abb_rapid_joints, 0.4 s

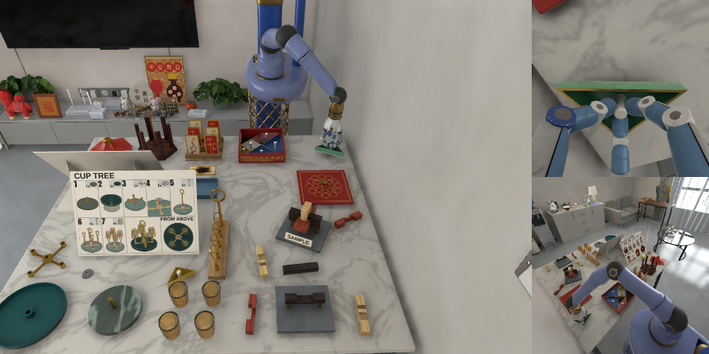R joints -5 63 39 87 131 -47 26, 515 268 63, 1 1 -100, -81 -59 -1, 9, tips 0 -13 146, 12 7 146, -9 5 146. Torso joints 583. Base. Camera 1887 -84 1027, -76 3 -64, 3 100 0
MoveAbsJ [-5.2,62.6,38.8,87.1,131.2,-47.5,26.4], vmax, fine, tool0;
g_MoveTo 8.9;
Set_thumb [0.0,-13.5,146.0];
Set_index [11.8,7.1,146.2];
Set_middle [-8.9,4.9,146.0];
Set_torso [582.6];
Set_base [0.0,0.0,0.0];

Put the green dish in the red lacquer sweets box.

MoveAbsJ [5.2,54.2,43.3,99.5,130.3,-46.3,16.0], vmax, fine, tool0;
g_MoveTo 0.0;
Set_thumb [0.0,-4.4,142.0];
Set_index [0.9,1.0,139.1];
Set_middle [2.1,-1.1,139.1];
Set_base [-0.2,0.0,0.0];
